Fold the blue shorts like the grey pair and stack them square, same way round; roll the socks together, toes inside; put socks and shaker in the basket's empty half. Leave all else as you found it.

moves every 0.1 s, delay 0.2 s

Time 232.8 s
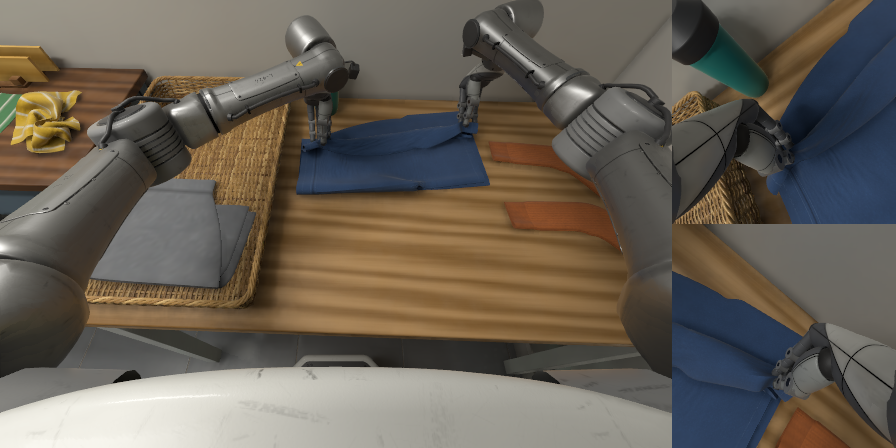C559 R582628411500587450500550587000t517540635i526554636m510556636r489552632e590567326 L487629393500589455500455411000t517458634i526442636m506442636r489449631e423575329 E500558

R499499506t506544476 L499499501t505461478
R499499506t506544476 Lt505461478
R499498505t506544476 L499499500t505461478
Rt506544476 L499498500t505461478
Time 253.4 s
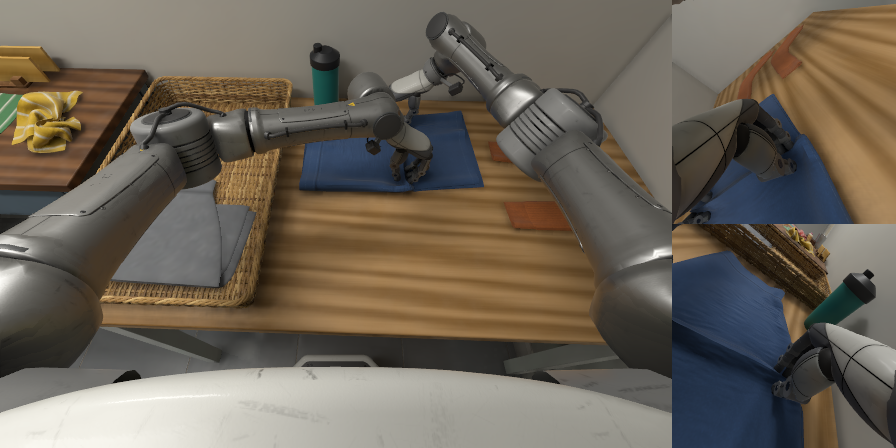C559 R538635417500600500401500515011t516533636i525561637m507560636r489556632e572571331 L538635368500600500400500500012t515469635i525441636m507441636r489444632e435577330 E500558

Ri499497499 Li499506499m500506500
R501502497t501512497i498494498m500497498 Lt502479494i498509496m499505497r500501500
Rt503529491i496486494m499493496 Lt505463486i495516492m499509494
R501503497t506543481i495479489m498489493 L499503499t507453477i494522488m498512492
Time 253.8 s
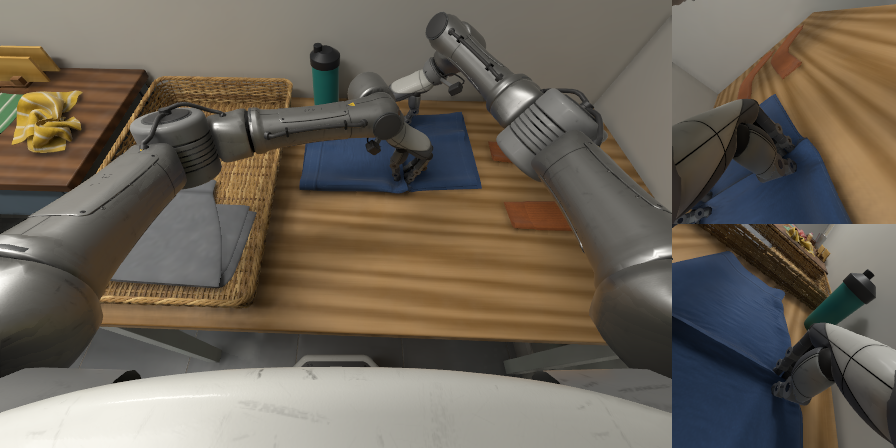C559 R538635417500600500401500515007t515532635i525555636m507555636r489552632e573571331 L538635368500600500400500500007t515470635i525447635m507447636r489448631e436577330 E500558

Rt506546478i494477488m499487493 Lt506456479i493522489
Rt506545477 Lt506456479m497512493
R500502498t506544478 Lt506456478i493523488m496513493
Rt506545477i493475487 Lt506455478i493524487m496514493
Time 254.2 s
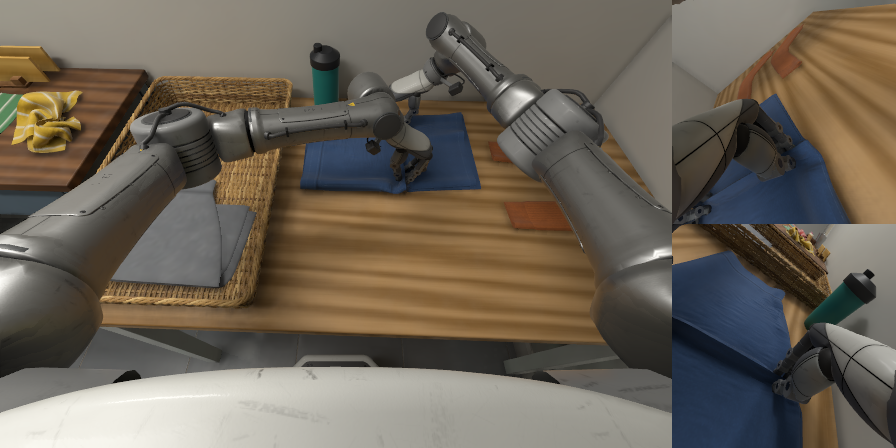C559 R538635417500600500401500515003t516535635i525554636m508555635r489552632e573571331 L538635368500600500400500500002t516465634i525447635m509446635r489448632e436577330 E500558

Rt506545477m496486493 Lt506455478
Rt506545477 Lt506455478
Rt506545477 Lt506455477m497515492
Rt506545477 Lt506455477
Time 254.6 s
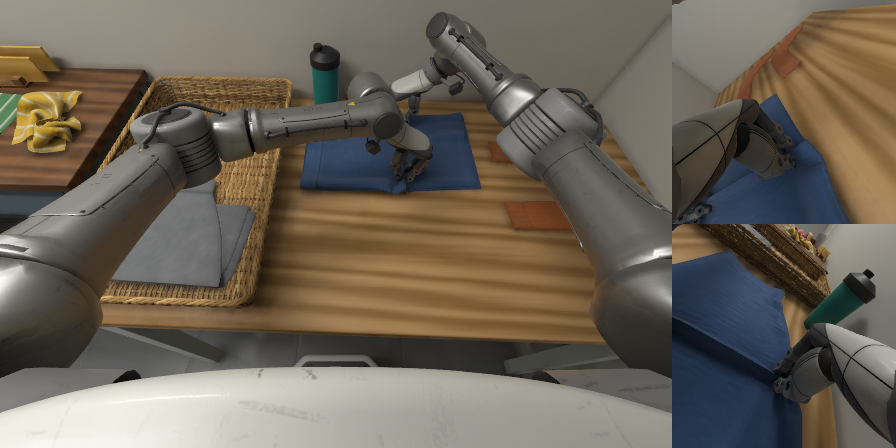C559 R538635417500600500401500515003t516536635i525554636m508555635r489552632e572571331 L538635368500600500400500500002t516464635i525447635m508446636r489447632e436577330 E500558

Rt506545477 Lt506455477
Rt506545477 Lt506455478
Rt506545477 Lt506455478
Rt506545477 Lt506455477
Rt506545477 L499502498t506455477
Rt506545477 Lt506455477
R500502497t506545477 L499503499t506455477
Rt506545477 Lt506455477
Rt506545477 Lt506455477
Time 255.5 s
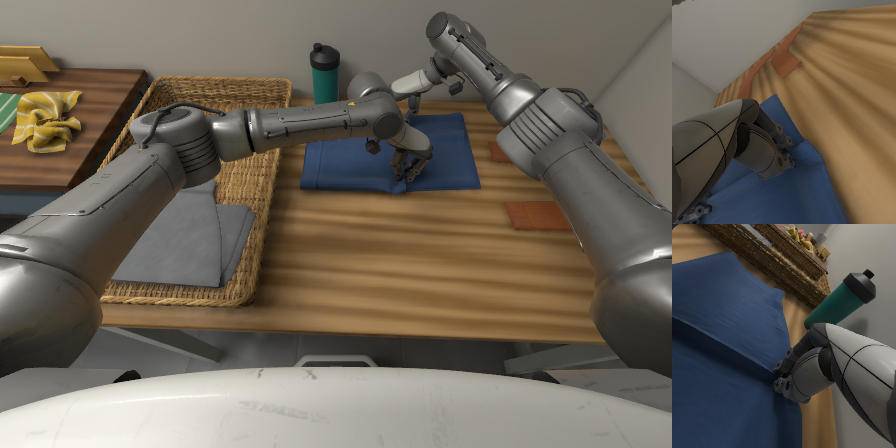C559 R538635417500600500401500515002t516536635i525554636m507555635r489552632e573571331 L538635368500600500400500500002t516464635i526447635m507446636r489447632e435577330 E500558

Rt506545477 Lt506455477
Rt506545477 Lt506455477
Rt506545477 Lt506455477
Rt506545477 Lt506455477
Rt506545477 Lt506455477
Rt506545477 Lt506455477
R500500497t506545477 L499501498t506455477
R500494497t506545477e494491501 L499495498t506455477e502495499
R500485497t506545478e493482502 L499486499t506455477e502485499
R499476497t506545478e494475502 L500476499t506455478e502478500
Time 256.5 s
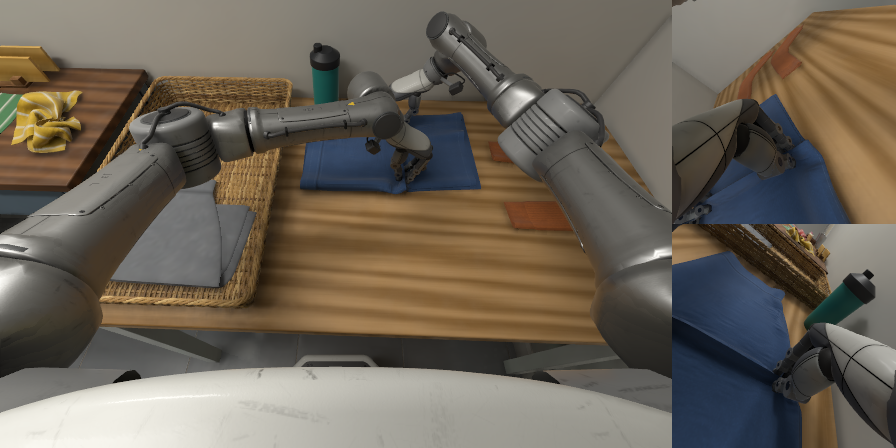C559 R538635416500600500401500515002t516536635i525554636m507555636r489552632e573571330 L538635367500600500400500500002t516464635i526447636m507446636r489447632e435577330 E500558

R499471496t506545477e497476502 L499471498t506455478e501476501
R499473497t506545477m498484492e495477502 L499474498t506455478e501479500
R499477497t506545477e493478502 L499478498t506455477i492525487e502481500
R499481497t506545477e491478502 L499481499t506455477e503482499
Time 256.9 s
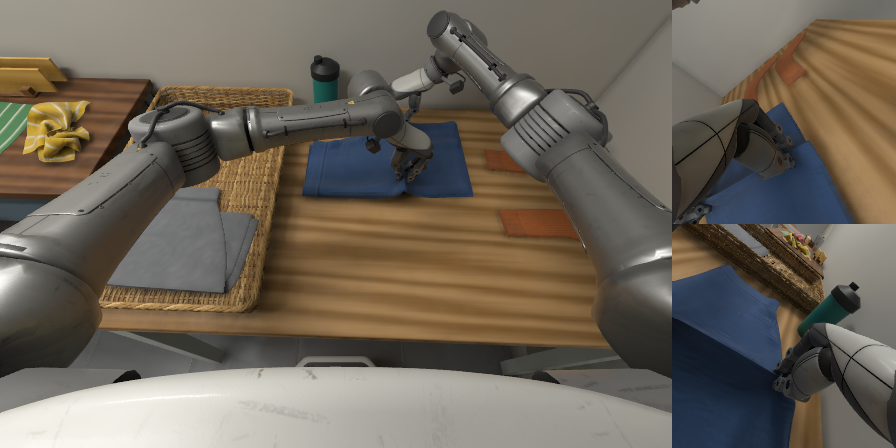C559 R538634416500600500401500515002t516537635i525554636m507556636r489552632e574571330 L538634367500600500400500500002t516464635i526446636m507446636r489447632e435576330 E500558

R499480497t506545477e491477502 L499481499t506455477e503480499
R499483497t506545477m496483491e488476503 L500484498t506454477e503482499
R499489497t506545477e489483503 L499490498t506454477e503489499
Rt506545477e490492503 Lt506454477
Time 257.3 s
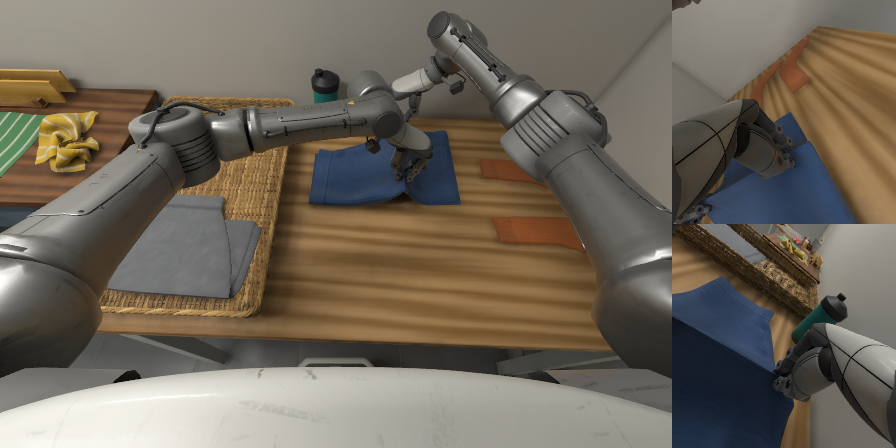C559 R538635416500600500401500515002t516537635i525554636m509556637r489552632e573572330 L538635367500600500400500500002t516464635i526447635m507446636r489447632e435577329 E500558

Rt506545477 Lt506454477
Rt506545477 Lt506454477
Rt506545477 Lt506454477
Rt506545477 Lt506454476
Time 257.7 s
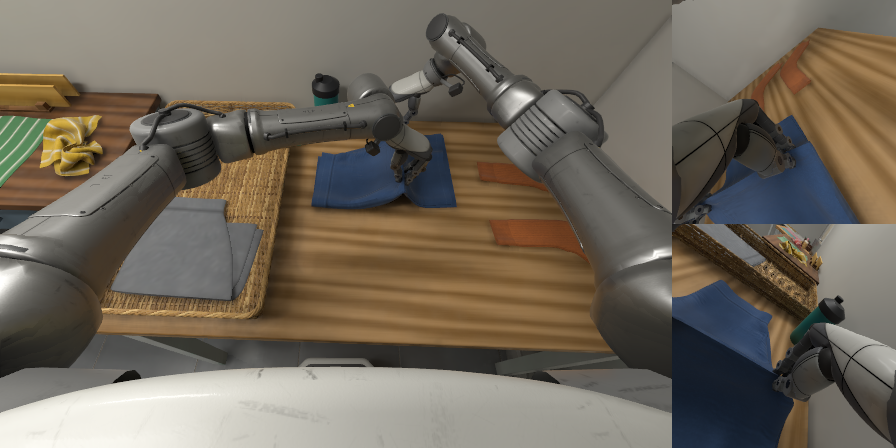C559 R538636416500600500401500515002t516537635i525554636m507556637r489552632e573572330 L538636367500600500400500500001t516464635i526447636m507446637r489447632e435577329 E500558

R499495496t506545477e493494502 L499496498t506454476e503497500
R499489496t506545477e492488502 L499490498t506454476e503491500
R499481497t506545477e492481502 L499482499t506454476e503484499
R499475496t506545477e493477502 L499476498t506454476e502480500
